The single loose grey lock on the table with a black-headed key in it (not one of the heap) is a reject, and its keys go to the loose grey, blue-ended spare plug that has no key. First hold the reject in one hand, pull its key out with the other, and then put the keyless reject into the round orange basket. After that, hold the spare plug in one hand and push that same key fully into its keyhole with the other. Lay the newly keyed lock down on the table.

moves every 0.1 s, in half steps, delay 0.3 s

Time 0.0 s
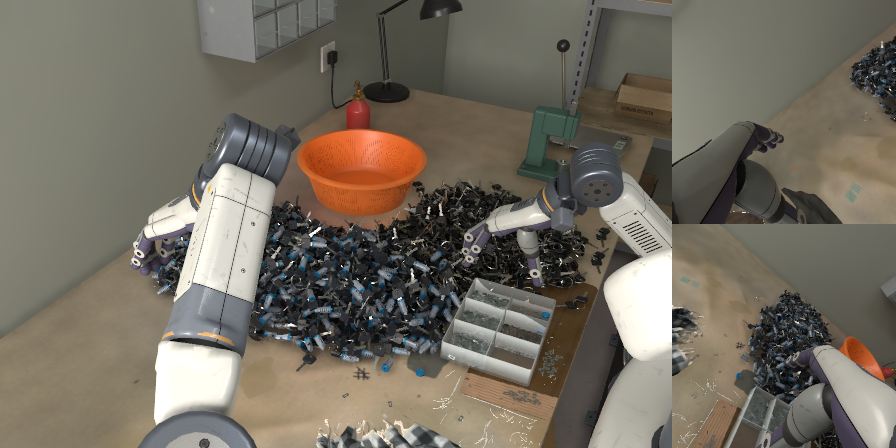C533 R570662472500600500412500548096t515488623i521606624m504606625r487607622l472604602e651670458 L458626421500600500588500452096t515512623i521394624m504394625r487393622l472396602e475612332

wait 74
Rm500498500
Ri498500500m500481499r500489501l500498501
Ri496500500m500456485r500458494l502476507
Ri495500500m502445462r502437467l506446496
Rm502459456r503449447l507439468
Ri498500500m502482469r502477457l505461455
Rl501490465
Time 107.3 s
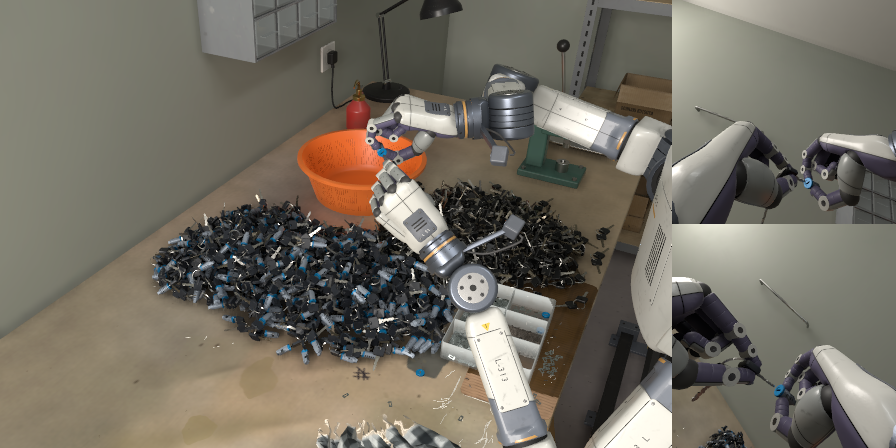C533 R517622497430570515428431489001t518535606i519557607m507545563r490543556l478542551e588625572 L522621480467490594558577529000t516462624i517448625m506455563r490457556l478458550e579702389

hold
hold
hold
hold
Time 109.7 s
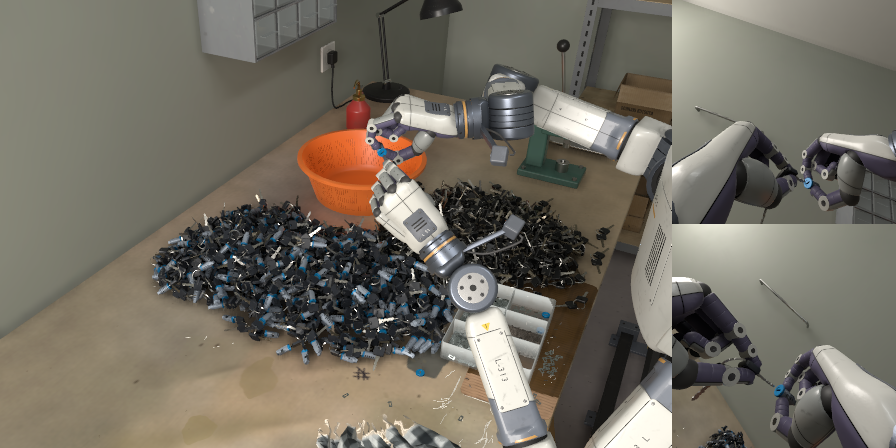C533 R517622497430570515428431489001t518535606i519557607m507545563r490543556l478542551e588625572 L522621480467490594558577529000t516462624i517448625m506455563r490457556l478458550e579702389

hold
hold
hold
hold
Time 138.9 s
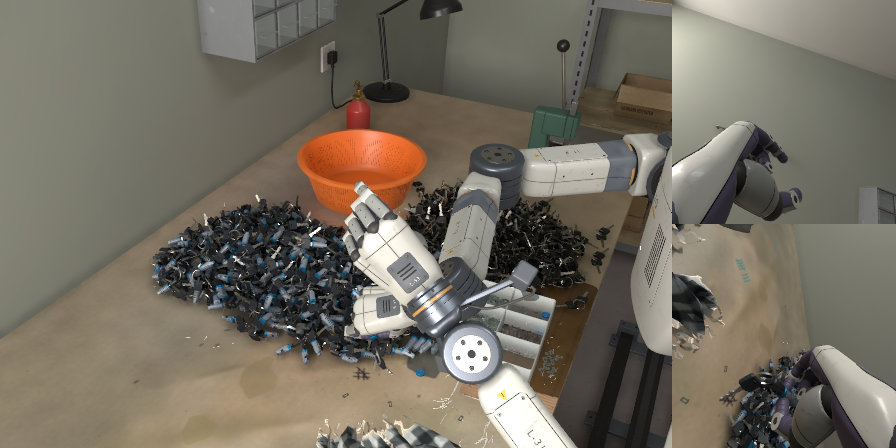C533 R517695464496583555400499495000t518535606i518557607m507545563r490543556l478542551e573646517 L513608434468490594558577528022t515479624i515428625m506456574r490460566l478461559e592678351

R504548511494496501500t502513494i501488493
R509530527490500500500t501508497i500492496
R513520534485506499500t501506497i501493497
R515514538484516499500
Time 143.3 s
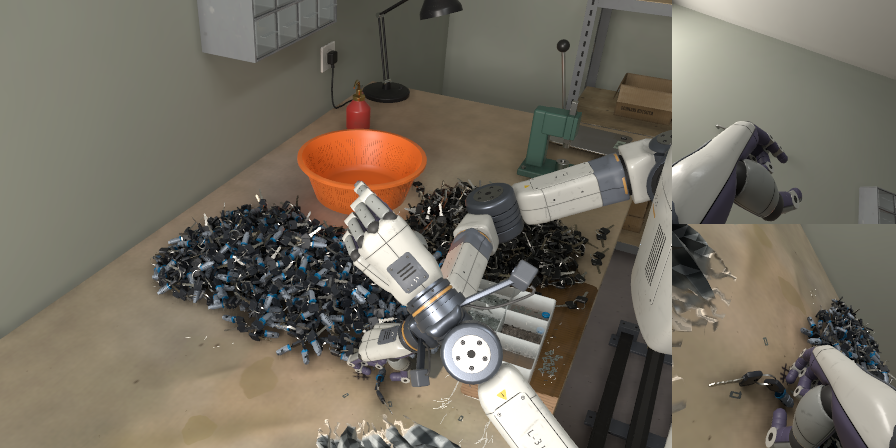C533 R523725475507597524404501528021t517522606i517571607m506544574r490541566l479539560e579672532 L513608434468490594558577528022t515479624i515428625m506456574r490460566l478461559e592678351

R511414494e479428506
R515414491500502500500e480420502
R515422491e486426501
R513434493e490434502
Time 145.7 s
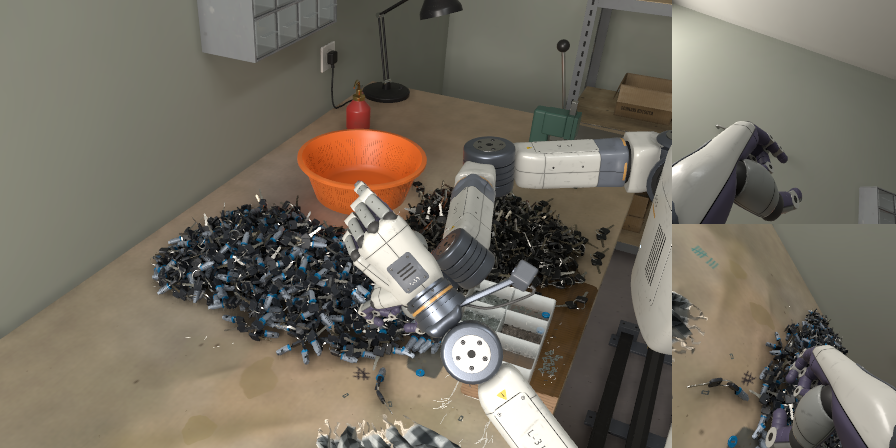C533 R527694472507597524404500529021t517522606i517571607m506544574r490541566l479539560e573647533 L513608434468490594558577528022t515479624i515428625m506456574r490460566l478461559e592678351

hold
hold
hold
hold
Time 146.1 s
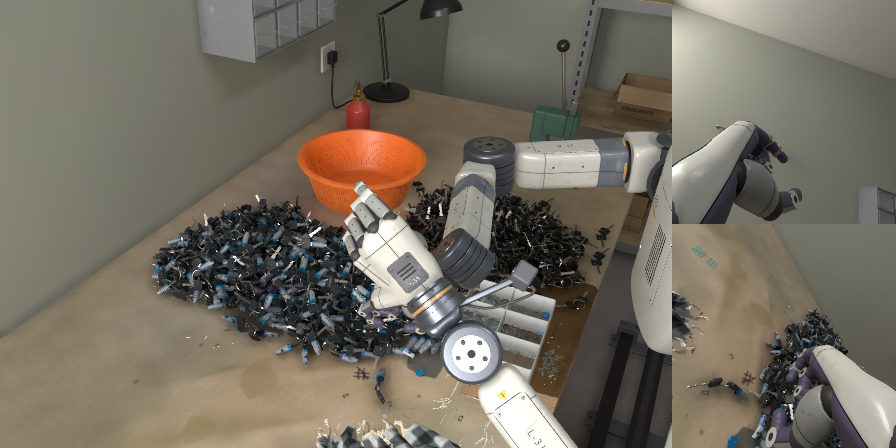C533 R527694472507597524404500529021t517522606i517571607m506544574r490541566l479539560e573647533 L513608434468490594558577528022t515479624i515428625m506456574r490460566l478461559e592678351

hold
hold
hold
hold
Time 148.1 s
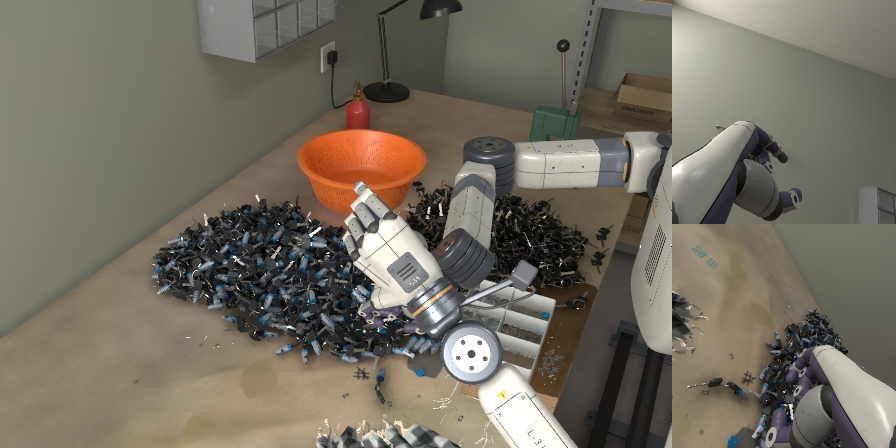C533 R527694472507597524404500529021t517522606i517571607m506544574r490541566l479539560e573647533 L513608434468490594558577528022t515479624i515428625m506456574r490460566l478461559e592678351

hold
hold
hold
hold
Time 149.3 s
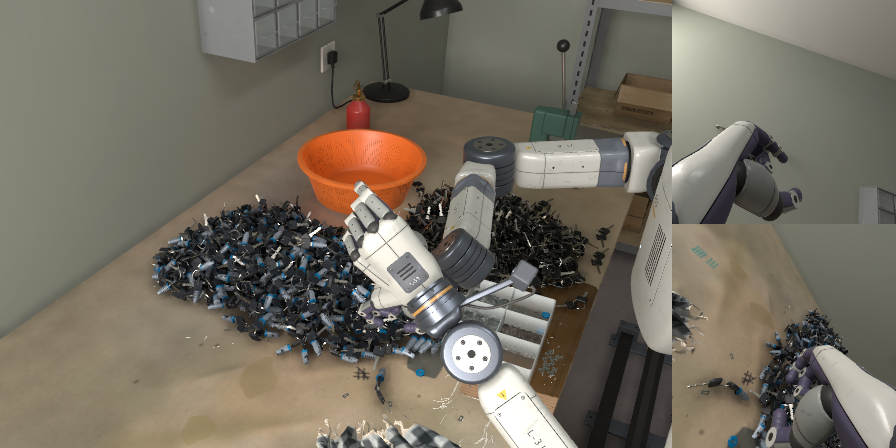C533 R527694472507597524404500529021t517522606i517571607m506544574r490541566l479539560e573647533 L513608434468490594558577528022t515479624i515428625m506456574r490460566l478461559e592678351

hold
hold
hold
hold
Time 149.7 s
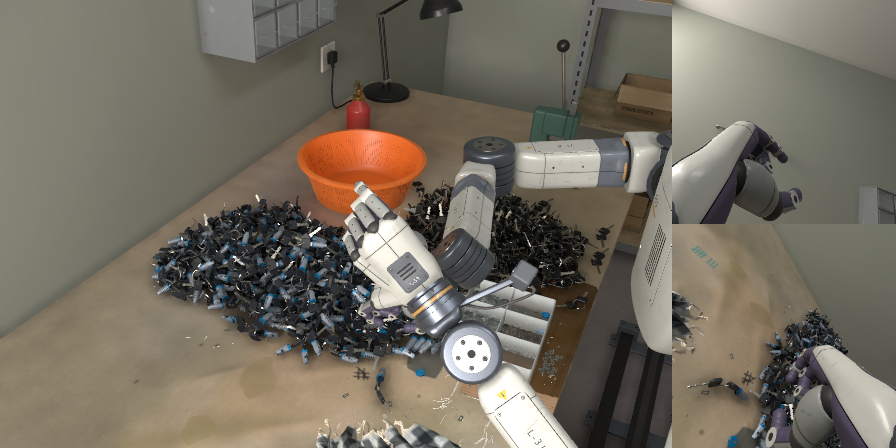C533 R527694472507597524404500529021t517522606i517571607m506544574r490541566l479539560e573647533 L513608434468490594558577528022t515479624i515428625m506456574r490460566l478461559e592678351

hold
hold
hold
hold
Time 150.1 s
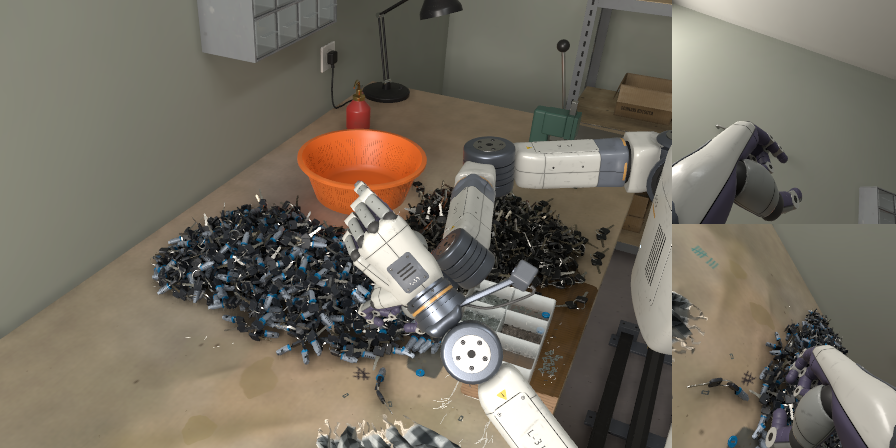C533 R527694472507597524404500529021t517522606i517571607m506544574r490541566l479539560e573647533 L513608434468490594558577528022t515479624i515428625m506456574r490460566l478461559e592678351

done
